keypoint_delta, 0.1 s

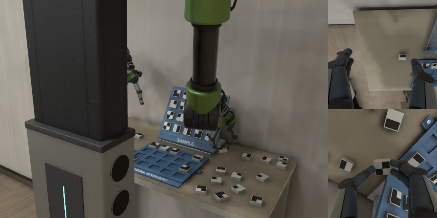R 255 566 1214, 0 100 0, -98 1 -17, 32, tips 0 -24 145, 12 24 146, -12 24 146. L -153 474 1550, 0 100 -1, 78 0 -63, 126, tips 0 75 145, 12 -74 147, -12 -74 147. Base. Camera 632, 1 32 95, 100 -3 0

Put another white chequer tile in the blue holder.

R423501487483500487511499510t500508498i500493498m500493498 L500500500 B500500500
